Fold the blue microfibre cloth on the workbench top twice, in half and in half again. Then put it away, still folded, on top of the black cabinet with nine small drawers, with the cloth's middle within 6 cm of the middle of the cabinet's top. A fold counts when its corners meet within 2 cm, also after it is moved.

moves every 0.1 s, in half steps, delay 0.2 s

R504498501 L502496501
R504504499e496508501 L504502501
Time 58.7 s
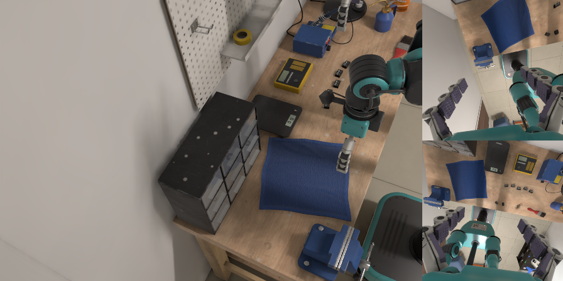C555 R572700482500600500549500587116e648697458 L554714378500600500549500587116e656679365

R504508499e540468488 L504508501e502498499
R506524498e525500492 L506522500e500518500
R506540500e498548501 L504538499e496546501
R502550501e492560502 L500548500e494556500
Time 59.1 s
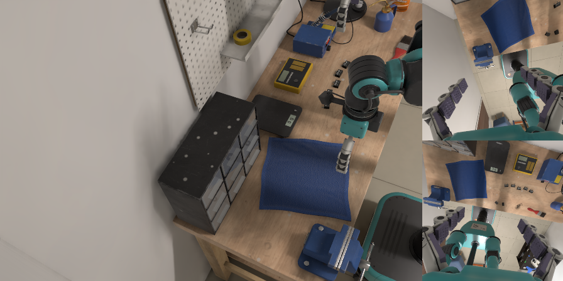C555 R572701481500600500549500587116e654691457 L555714378500600500549500587116e656677365

R501552502e492562502 L500552500e494556502
R504548501e492560502 L504548501e496556501
R506544498e485564505 L506544500e496554501
R506534500 L504534501e492552500
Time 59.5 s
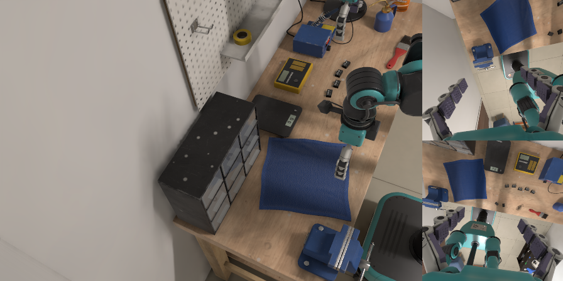C555 R571709482500600500549500587116e654698457 L554723378500600500549500587116e656685365

hold
R502508501
hold
hold
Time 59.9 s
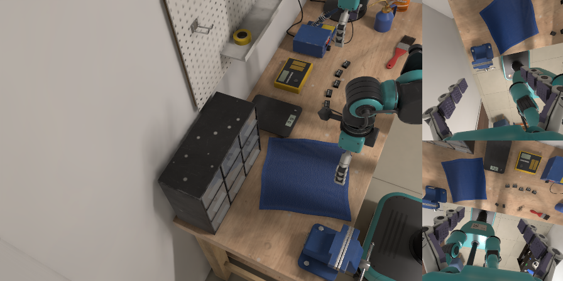C555 R572715482500600500549500587116e649710458 L554728378500600500549500587116e656693365

hold
hold
R505516496500498500460 L491506505500498500460
R510534493500498500460 L481514508500498500460
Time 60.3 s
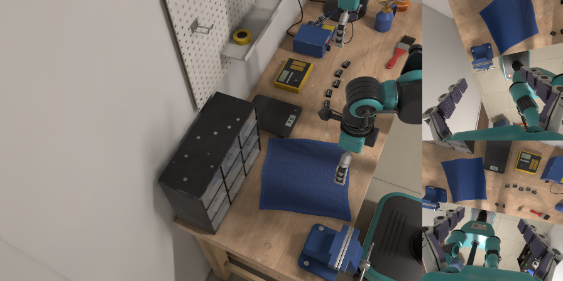C555 R572715481500600500549500587116e647712459 L555729378500600500549500587116e656694365

R517556488500496500460 L472524513500496500460
R524578482501496502500 L462534518500496500460
R527598479502494501460 L449546524502494499460
R529614472502494499460 L439554527502494501465
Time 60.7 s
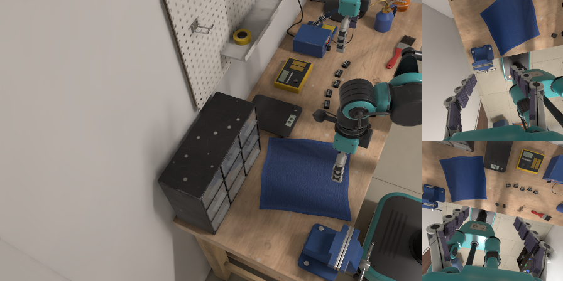C555 R573719481501600500548500588103e660704455 L552731379500600500548500588082e654694366

R532622467502492499473 L435560526502492501500
R532626461 L435562526502492501500
R531626457500492500500 L435564528
R527624452500492500500 L435564528500494500500
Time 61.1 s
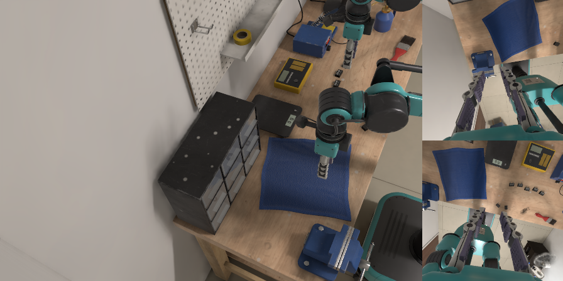C555 R576737476500600501545499589037e677697449 L543739383501600501545499589037e646694367

R524622449499492498500 L437566528500492500500
R522620443499494498500 L437568528500492500500
R520618437501494498500 L439568527502492501500
R519614431502492499500 L439570525502494501500
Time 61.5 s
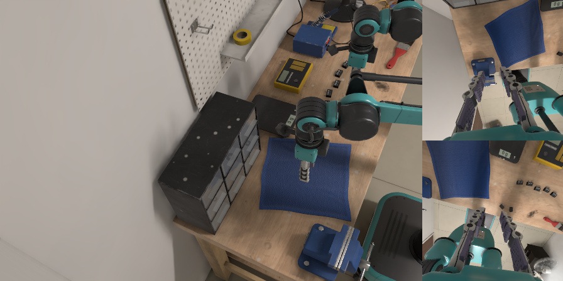C555 R581761468500600502541498591037e686695446 L530752388501600501541498591037e636696369

R515612426500492500500 L442570524502494501500
R511608421500492500500 L442572524502494501500
R507604414500494500500 L445574525500492500500
R503598409500494500500 L447576525500492500500
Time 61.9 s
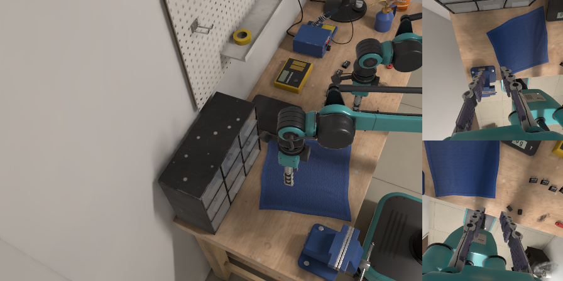C555 R583780457501600503537497593037e687694444 L520764392501600502537497593037e626699371

R501592401500494500500 L449578524500492500500
R497586396499492498500 L452578521502492501500
R494580391499492498500 L454580520502494501500
R488572386500492500500 L456582520502494501500
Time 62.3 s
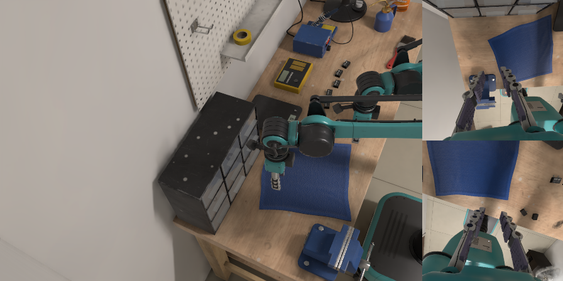C555 R583795444501600504534496594037e682695443 L512775396501600502534497594037e616704373

R483564382500492500500 L460584519502494499500
R479556379 L464586517502492499500
R476548375500494500500 L469588516500492500500
R472542375500494500500 L472590513501492502500
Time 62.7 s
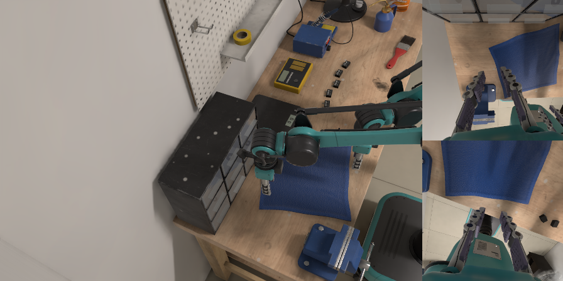C555 R580809423501600505529495596037e672698438 L503791399501600504530496595037e607709375

R469534373498492501500 L478588511501494502500
R467526378498492501500 L483586507502494499500
R468518389498492501500 L487580506502494499500
R473512404500494500500 L493568504502494499500
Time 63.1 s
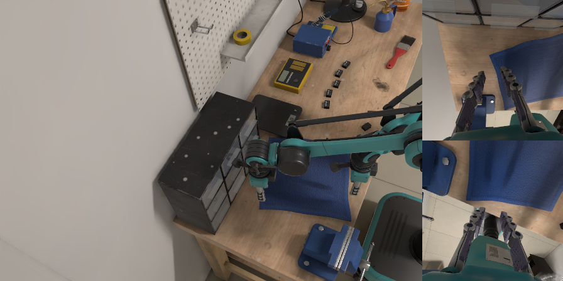C555 R575817402501600505526495597037e662703430 L498807401501600504526496597037e600715377

R480506427500496500500 L499552502500494500500
R488502455 L502530501
R495498478498498501500
R500498494 L502500501
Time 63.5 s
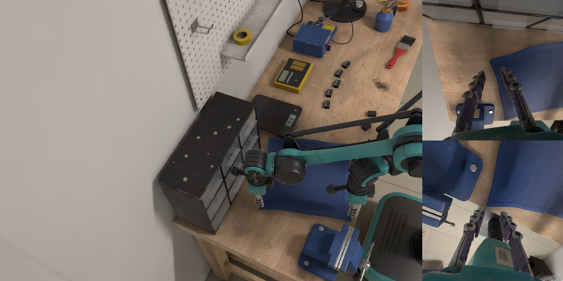C555 R570819387501600506522494597037e655708423 L497818402501600505522495597037e595720378

hold
hold
hold
R502496501
R503494503 L504494501
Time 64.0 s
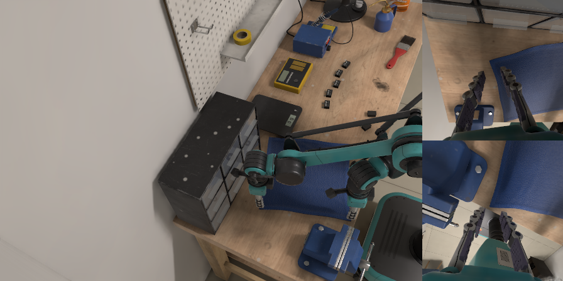C555 R570819385501600505522495598037e654709421 L497819402501600505522495597037e594720378

R505492503 L504492501
hold
hold
hold
hold
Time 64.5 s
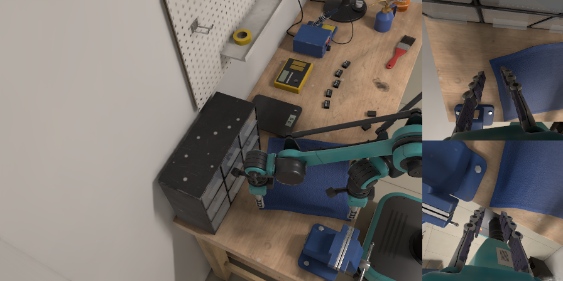C555 R570819386501600505522495597037e654709422 L497819402501600505522495597037e594720378

R501528502 L505528503
R499560504 L506560505
R497588505 L506586505
R497592505 L503592503500498500500
R499576504 L504576501
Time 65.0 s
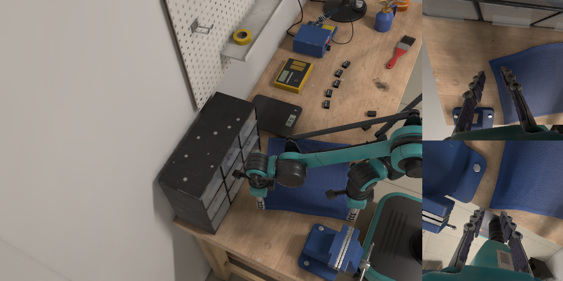C555 R570825386501600505522495598037e653710421 L497825402501600505522495597037e593721378

R503552503 L504552501
R502528501 L504526501
L502510501
hold
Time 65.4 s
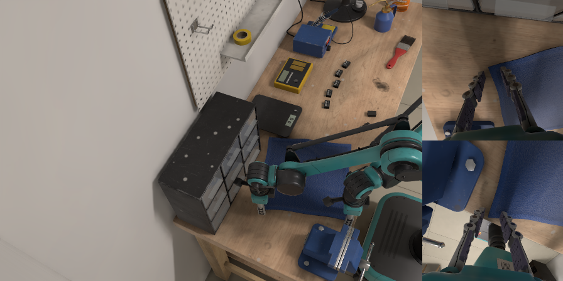C555 R569837386501600505522495598037e646716418 L498837402501600505521495598037e589727380

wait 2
R502498501
L502498501
R502500501
L502500501
hold
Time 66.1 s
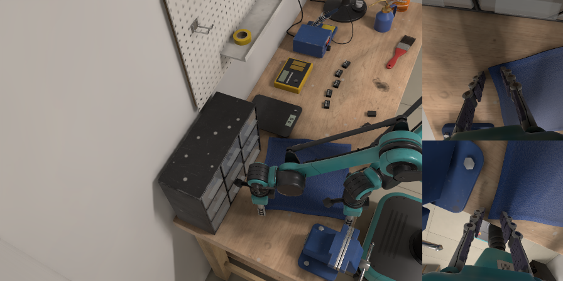C555 R569838386501600505522495597037e645717418 L498838402501600505521495598037e588727380

hold
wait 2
R502500501
L502500499
R502500501500500500463 L502500499501500502463
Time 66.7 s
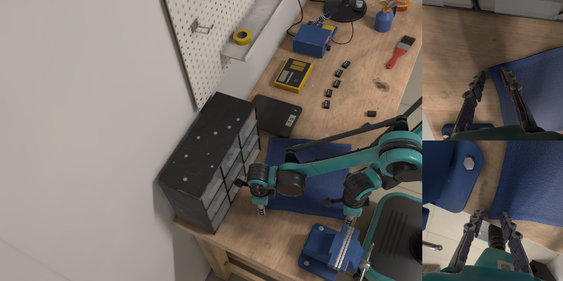C555 R569838386501600505522495597037e645717418 L498838402501600505521495598037e588728380

hold
R502500499
L502500499
hold
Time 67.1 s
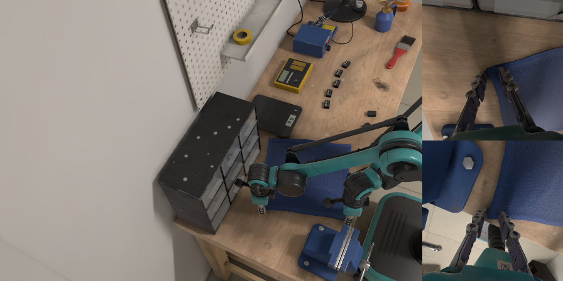C555 R569838387501600505522494597020e645717418 L498838403501600506521494598018e588727380

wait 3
R504482501496500501500 L504484499
R506464500494500502500 L506464500498500501500
R515438500490500503500 L512438498
R523418499489500504500 L520416498498500501500
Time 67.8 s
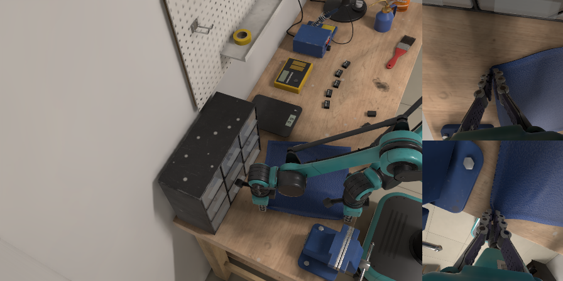C555 R569838386501600505522495597004e645717418 L498838402501600506521494598004e588727380

R530402497488500502500 L530400495498500501500
R535392498486500502500 L534392496
R532386501486500502500 L531386499496500501500
R524386511487500504500 L524386509
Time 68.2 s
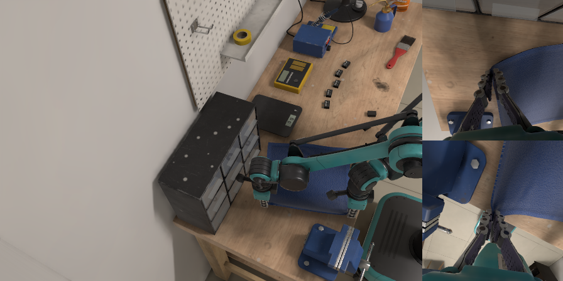C555 R572827386500600500522501598004e653710422 L500827402501600505521495598004e594721379

R521400540487500504500 L520398538
R519422569486500502500 L519420569498500499500
R521450596486500502500 L521448596
R524474612486500502500 L523472610496502501500
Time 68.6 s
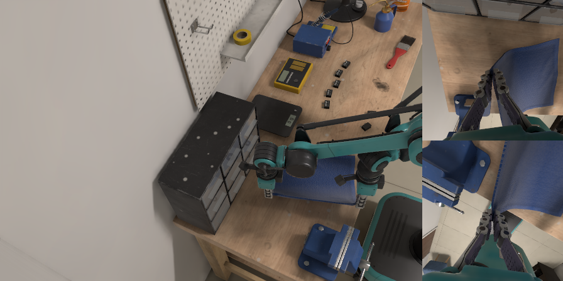C555 R576809388498600492522508597004e665702429 L504809403500600503521497598004e602713378

R525498616489500504500 L525498614
R526518613489500504500 L524516612
R524536606489500504500 L523536604498500501500
R521548596489500504500 L521548594
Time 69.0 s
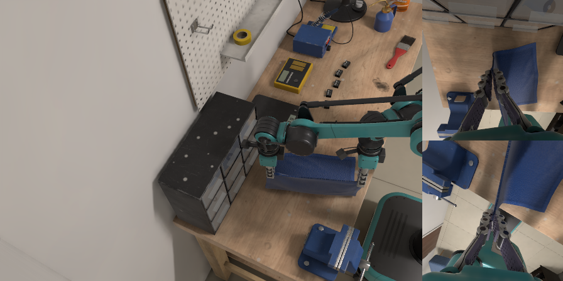C555 R579804404497599484521517596003e674697437 L508803419500600501522499598004e604713384

R518550580490500501500 L518550578
R515546562490500501500 L514546560
R512530538 L509528537500500500500
L505514517
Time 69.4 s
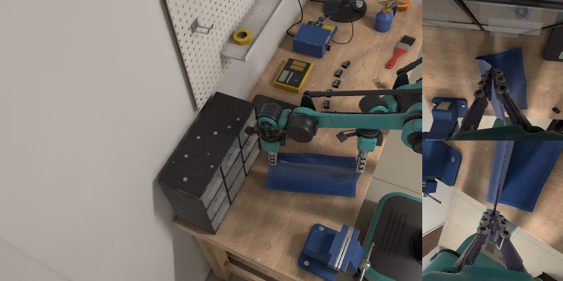C555 R583811420495597477521524595003e675697441 L511811435500600500522500598004e603716391

L504502507
hold
hold
hold
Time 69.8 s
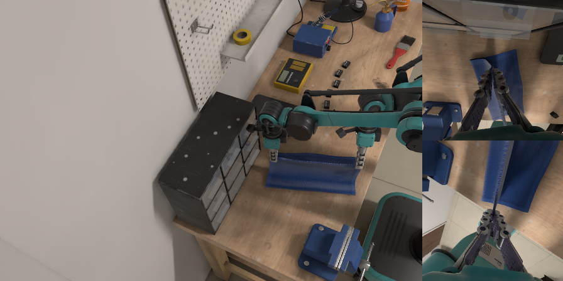C555 R584815425495596474521526594003e673698443 L512815440500600500522500598004e601718393

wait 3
R502496520 L502506514499498502500
R502500539501498502500 L502516529500498506500
R501522558501496502500 L501534544500496508500
R501546565500494500500 L501548552501496510500
